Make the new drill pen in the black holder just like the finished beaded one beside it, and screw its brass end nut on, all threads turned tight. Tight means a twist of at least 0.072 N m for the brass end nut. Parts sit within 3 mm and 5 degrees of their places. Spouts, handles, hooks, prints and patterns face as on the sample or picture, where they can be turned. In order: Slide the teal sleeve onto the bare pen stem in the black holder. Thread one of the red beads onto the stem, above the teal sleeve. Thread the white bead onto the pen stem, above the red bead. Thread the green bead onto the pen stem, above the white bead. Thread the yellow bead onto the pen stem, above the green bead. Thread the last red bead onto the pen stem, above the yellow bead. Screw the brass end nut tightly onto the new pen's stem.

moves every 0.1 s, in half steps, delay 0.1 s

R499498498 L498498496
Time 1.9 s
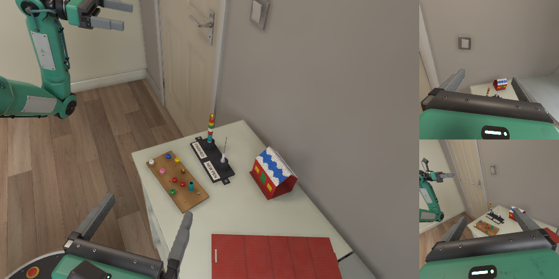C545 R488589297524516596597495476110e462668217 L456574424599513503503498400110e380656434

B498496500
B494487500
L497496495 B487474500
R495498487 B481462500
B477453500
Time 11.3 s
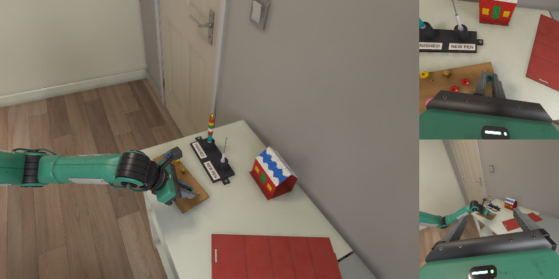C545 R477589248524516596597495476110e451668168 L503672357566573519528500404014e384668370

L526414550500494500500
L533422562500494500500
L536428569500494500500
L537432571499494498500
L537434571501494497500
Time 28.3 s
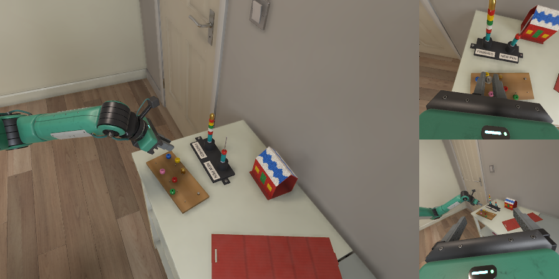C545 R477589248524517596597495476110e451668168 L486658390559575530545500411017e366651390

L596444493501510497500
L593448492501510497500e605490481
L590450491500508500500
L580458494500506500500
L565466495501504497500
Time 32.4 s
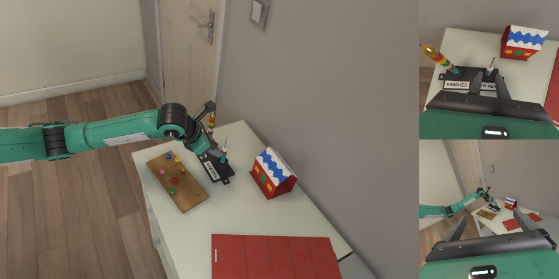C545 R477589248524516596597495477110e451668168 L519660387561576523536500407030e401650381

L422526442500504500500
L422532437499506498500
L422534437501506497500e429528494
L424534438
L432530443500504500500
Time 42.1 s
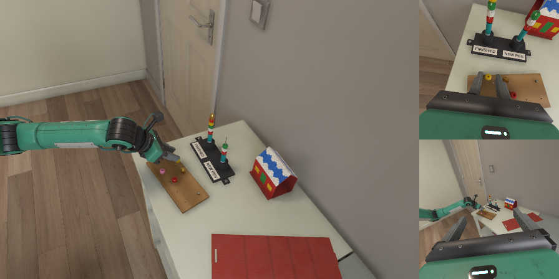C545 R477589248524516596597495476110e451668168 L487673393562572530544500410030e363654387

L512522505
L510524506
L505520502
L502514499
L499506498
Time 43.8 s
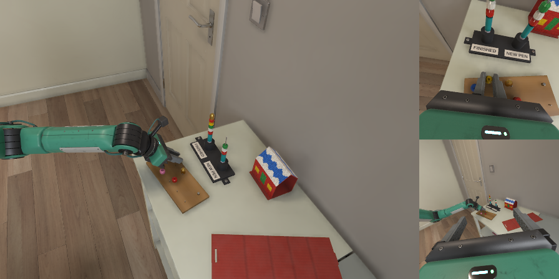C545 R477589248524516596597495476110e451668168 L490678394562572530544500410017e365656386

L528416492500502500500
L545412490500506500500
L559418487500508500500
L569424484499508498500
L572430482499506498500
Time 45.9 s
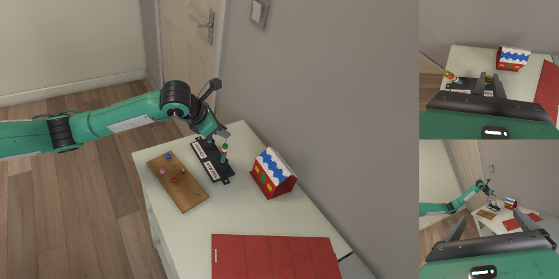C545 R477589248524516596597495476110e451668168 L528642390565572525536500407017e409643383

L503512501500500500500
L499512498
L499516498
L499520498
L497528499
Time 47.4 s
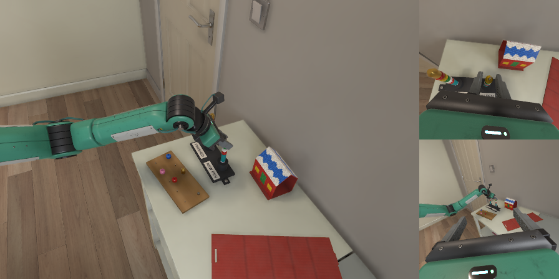C545 R477589248524516596597495476110e450668168 L529654391564573524536500407030e407647381

L496496497
L490496494
L477496490
L457496482
L437500474
L427516468501500502500
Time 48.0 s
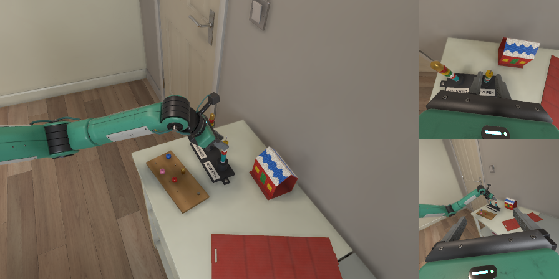C545 R477589248524516596597495476110e450668168 L524653389564573524536500407030e402648382

L421534465
L419546461
L421550462
L422550464500498500500
L428546466e433522492
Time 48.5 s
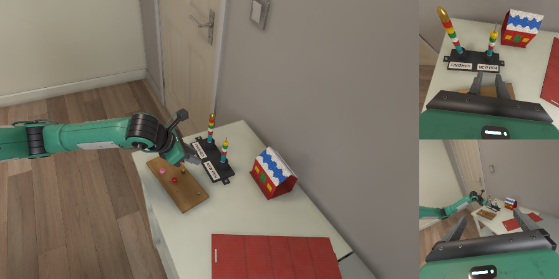C545 R477589248524516596597495476110e450668168 L503662380564573525536500407030e383654385

L439540471499498503500
L451532476
L467520484
L481510490
L490504494
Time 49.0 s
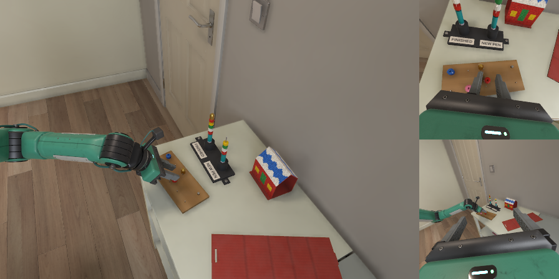C545 R477589248524516596597495476110e451668168 L488672373563574525537500407030e368657384

hold
hold
hold
L503506501
L509516504
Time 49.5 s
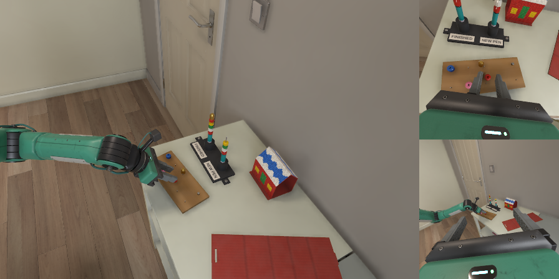C545 R477589248524516596597495476110e451668168 L487673372563574525537500407030e367658384

L512522505
L509524504
L504520500
L500516500
hold
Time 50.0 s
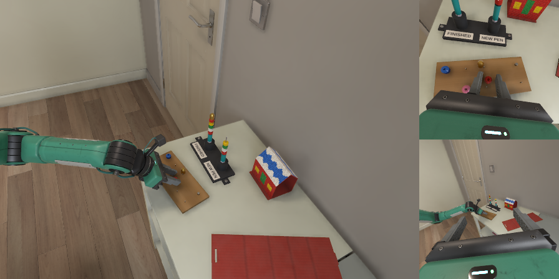C545 R477589248524516596597495476110e451668168 L489679373563574525537500407030e367659382

hold
hold
L499498498502500499470
hold
hold
hold
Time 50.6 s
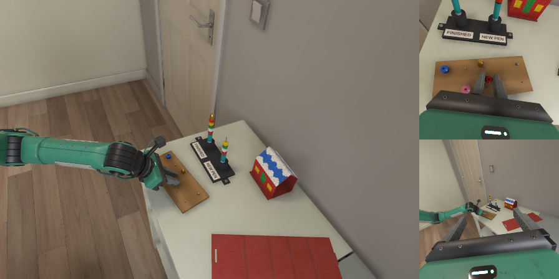C545 R477589248524516596597495476110e451668168 L489680373563573525537500407017e367660382

hold
hold
L499486498
L500470500
L504446503
L512428505
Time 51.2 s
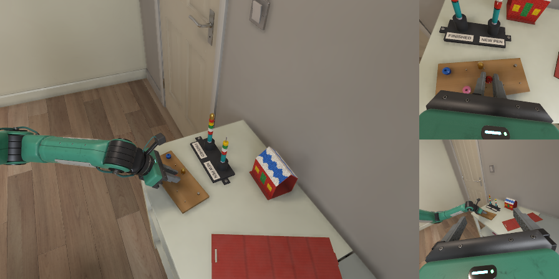C545 R477589248524516596597495476110e451668168 L490676374563573525537500407017e368659382

L529418512
L547416521
L561420526
L570424531499502498500
L571430533
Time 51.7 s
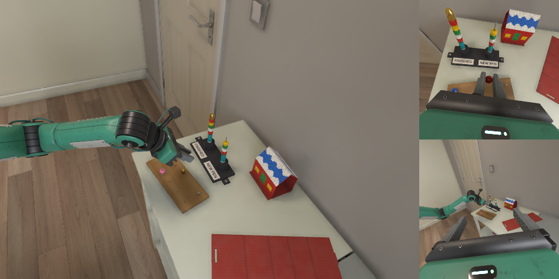C545 R477589248524516596597495476110e451668168 L502655379563574525537500407017e383653386

L569436532
L561446526
L551460523
L535474515
L521484509
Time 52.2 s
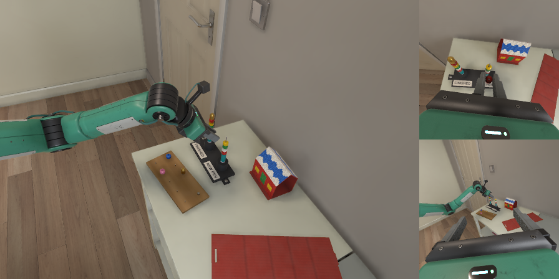C545 R477589248524516596597495476110e451668168 L519642387563573524536500407017e401645385

hold
L500496500
hold
hold
L511498503
L523500508498502501500
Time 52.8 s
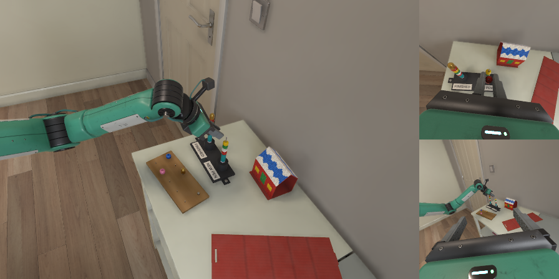C545 R477589248524516596597495476110e451668168 L521641388564573525536500407017e404644385

L531502511
L531504511500500500500
L522508507
L512508505
L504510503
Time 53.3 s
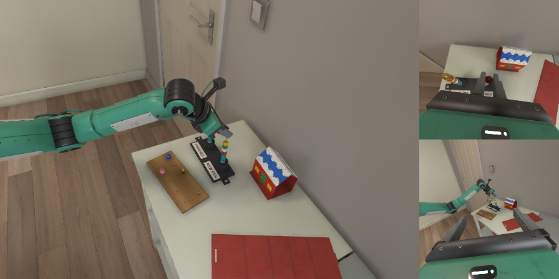C545 R477589248524516596597495476110e451668168 L528642391563574524536500407017e410642383

L500514500501500502500
L499518498
L499522498
L499520498
L497516499
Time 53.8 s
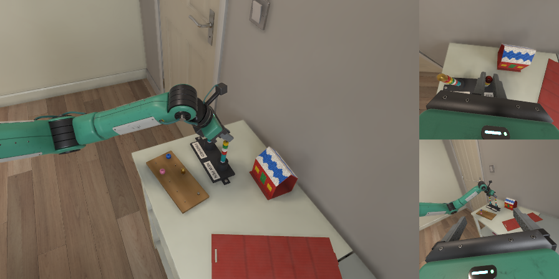C545 R477589248524516596597495476110e451668168 L529647391563574524536500407017e409643382

L496508497
hold
hold
hold
L499500498498500501513
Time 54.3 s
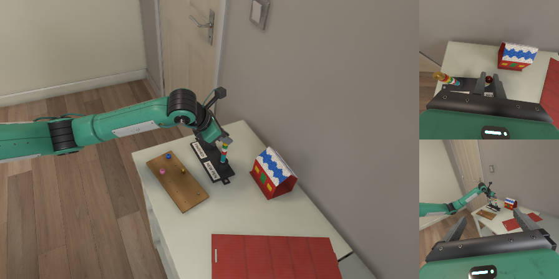C545 R477589248524516596597495476110e451668168 L529650391563574524536500407017e408644382

hold
L500498500500500500500
hold
L491496496
L480494492
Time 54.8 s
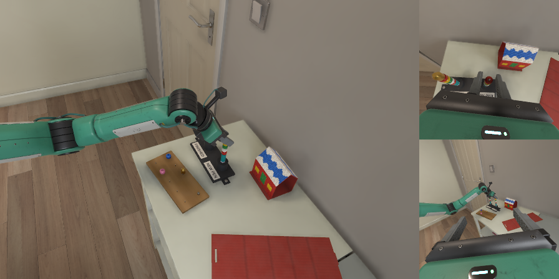C545 R477589248524516596597495476110e451668168 L529650391562574524536500407030e409644382

L463496486498498501500e480514501
L446498479496494502500
L441506479492488506497
L451516488488478511500
L464524492483472516500
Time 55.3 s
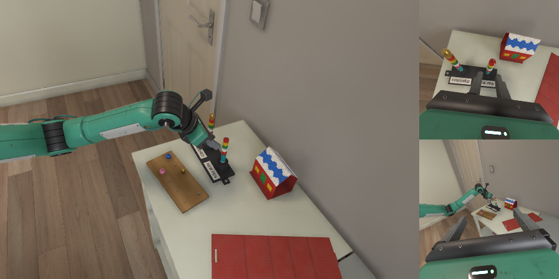C545 R477589248524516596597495476110e451668168 L517651387559577525542497409027e402647383

L471528493482472516500
L472526494483472516500e512492501
L472526494483470516500e506482511
L470524495483470516500e507480512
L472524494481472515500e506482511
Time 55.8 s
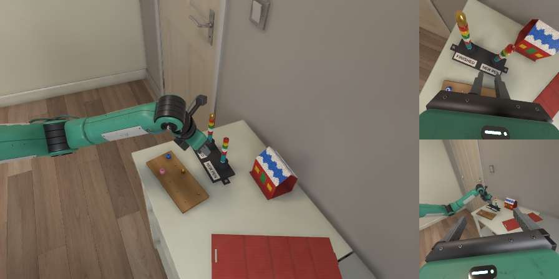C545 R477589248524516596597495476110e450668168 L509659386538589524568491427027e403646384

L474524493481472515500e506482511
L474524493483472516500e506482511
L471524493483472516500e505484509
L471524493482470514500e503486510
L473524492482470514500e503486510
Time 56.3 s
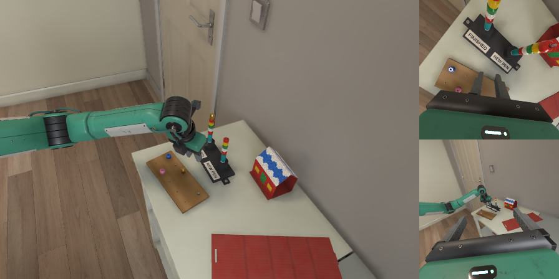C545 R477589248524516596597495476110e450668168 L502666384521596517585491447027e403642386

L473524492482472516500e505484509
L474522493481472515500e502486508
L473522492482472514500e502494504
L476518492484474513500e502500499
L483514493488480511500e504498498
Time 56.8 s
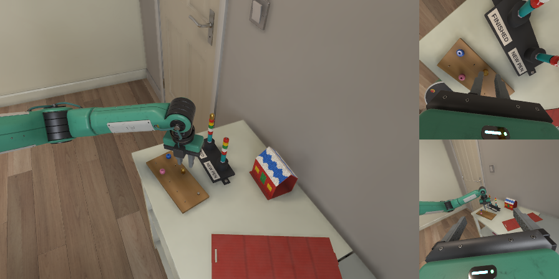C545 R477589248524516596597495476110e451668168 L495673382504600504596497473027e403639389

L490508494494488505500e502492504
L494502497e501490506
Le502492504
hold
hold
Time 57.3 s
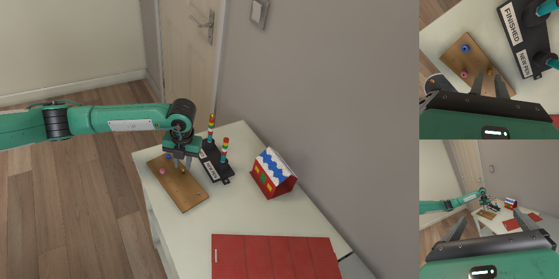C545 R477589248524516596597495476110e451668168 L494675382500600500598500480027e402638390

hold
L500508500
L500516500
L499522498
L499522498
L499520498
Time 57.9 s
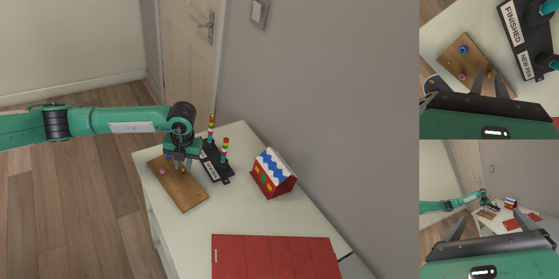C545 R477589248524516596597495476110e450668168 L494678382500600500598500480027e402638389

L499516498
hold
L497502499
L497498499501500502473
hold
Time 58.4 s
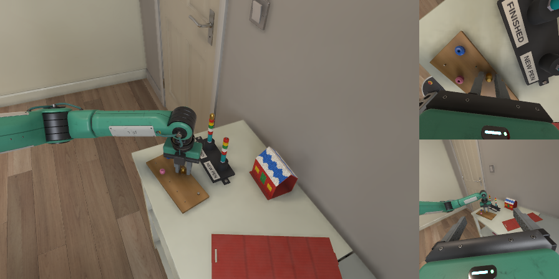C545 R477589248524516596597495476110e450668168 L494682382500600500598500480027e402640389

hold
hold
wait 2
L499484498
L499468498
L504444500499494498500
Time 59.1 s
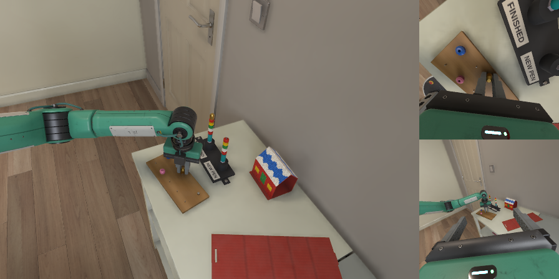C545 R477589248524516596597495476110e450668168 L494681382500600500598500480015e402639389

L512424501499486498500e523468508
L520422503500476500500e532450513
L528434506501468502500e537446510
L531450507500462500500e540462499
L533458507500462500500e537468494
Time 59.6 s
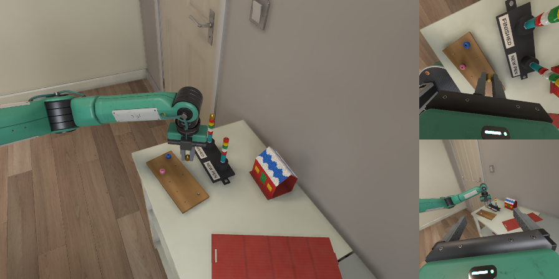C545 R477589248524516596597495476110e450668168 L498664383500600501600500497015e408629392

L531464507500462500500e535468493
L531464508499462498500e536472490
L531464508499462498500
L531464507500462500500e542472485
L531464507500462500500e536466488
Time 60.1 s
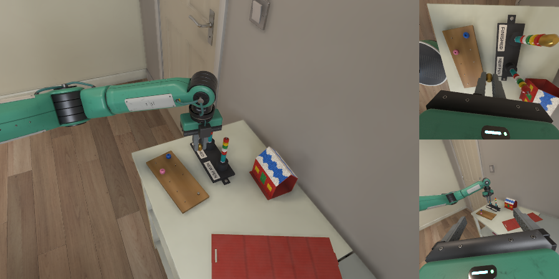C545 R477589248524516596597495476110e451668168 L509654386500600500593500536015e419620389

L532464506502462499500e537466485
L533464507502462499500
L537466510500464500500
L544470511500466500500
L548478509500470500500
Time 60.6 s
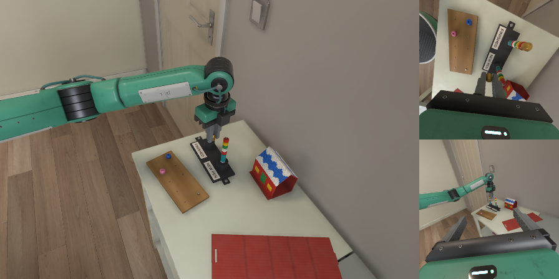C545 R477589248524516596597495476110e450668168 L517646388500600500577500564015e427613385

L539486506502482499500
L525494505502492499500
L511498503
hold
hold
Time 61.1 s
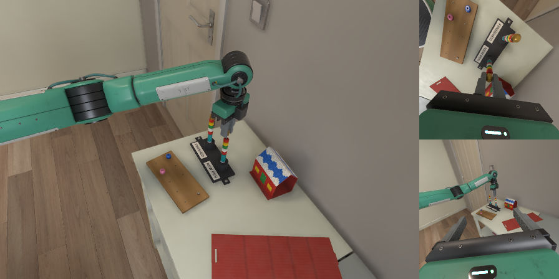C545 R477589248524516596597495476110e450668168 L527643390499600500566500575015e436608379

L497498499
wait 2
L499504498
L501510497
L500512496501500502500
L498510496
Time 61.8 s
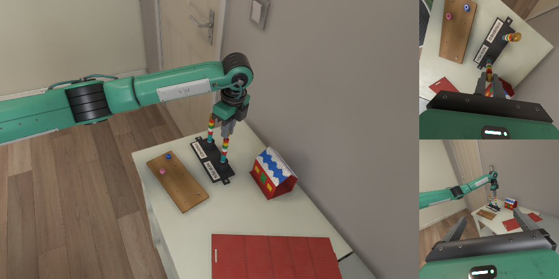C545 R477589248524516596597495476110e450668168 L527645390499600500566500575015e437608378

L497508499500500500500
L497506499
hold
hold
L499500498500532500500
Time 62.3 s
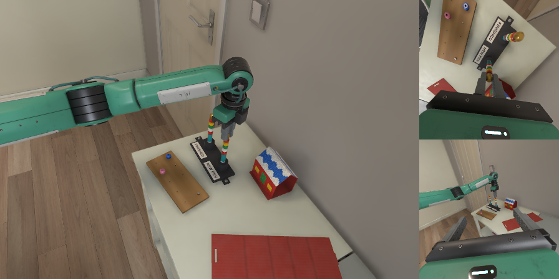C545 R477589248524516596597495476110e450668168 L527647390499600500566500575015e436609378

L499500498500566500500
L497500499500590500500
L497500499501602497500
L497500499501610497500
L497500499502610499500
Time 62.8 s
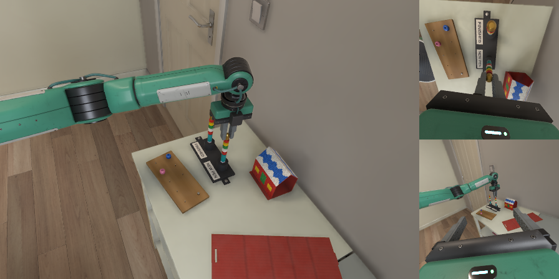C545 R477589248524516596597495476110e450668168 L527647390499600501598501522015e436607379

L499500498502612499500
L500500500500612500500
L500500500500612500500
L499500498501612497500
L497500499501612497500
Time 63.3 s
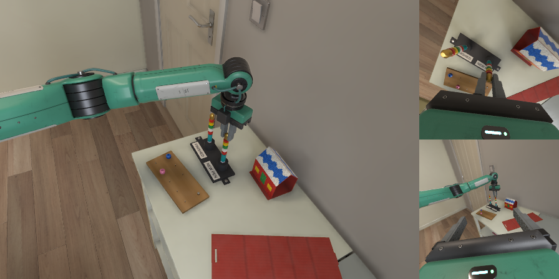C545 R477589248524516596597495476110e450668168 L527647390500600501568501427015e435604380

L497500499501610497500e503500501
L497500499502610499500
L499500498502606499500
L499500498500582500500
L497500499500552500500
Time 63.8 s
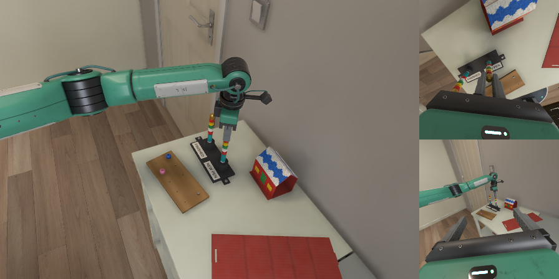C545 R477589248524516596597495476110e451668168 L527647390501600500473500404015e434603382

L497500499502540499500
L497500499502536499500
L497500499500536500500
L498500501500536500500
L497500499502536499500
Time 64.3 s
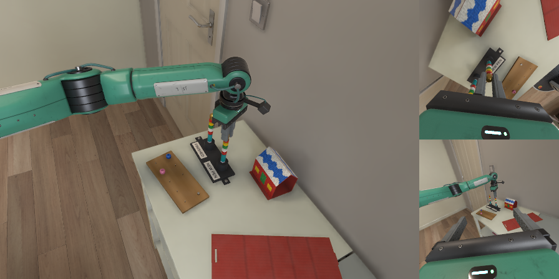C545 R477589248524516596597495476110e451668168 L527647390501600499436500423015e434602382

L497500499502536499500
L497500499502536499500
L500500500500536500500
L500500500500536500500
L497500499502542499500
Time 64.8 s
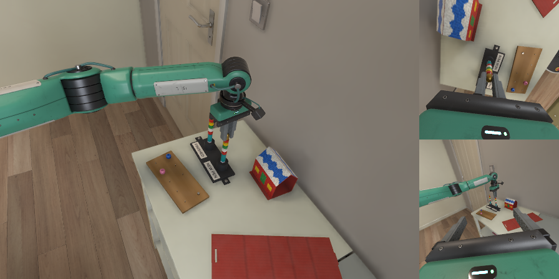C545 R477589248524516596597495476110e451668168 L527647390500600499414500450015e434602382

L497500499501568497500
L497500499501594497500
L500500500502606499500
L500500500502606499500
L499500498502582499500
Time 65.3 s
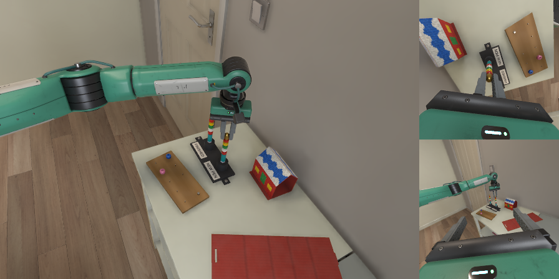C545 R477589248524516596597495476110e451668168 L527647390500600499402500517015e434600382

L497500499501552497500
L497500499499540498500
L499500498500536500500
L499500498502536499500
L499500498502538499500
